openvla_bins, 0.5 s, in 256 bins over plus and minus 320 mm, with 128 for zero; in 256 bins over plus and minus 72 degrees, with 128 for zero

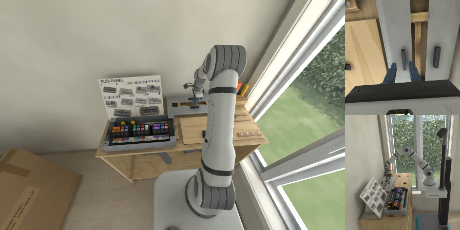R 173 -95 871, 0 67 75, -9 -74 66, 30. Base. Head -5 49. Camera 694, 0 -66 -76

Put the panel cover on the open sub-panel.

130 131 133 128 128 128 50 128 128 128 128 128
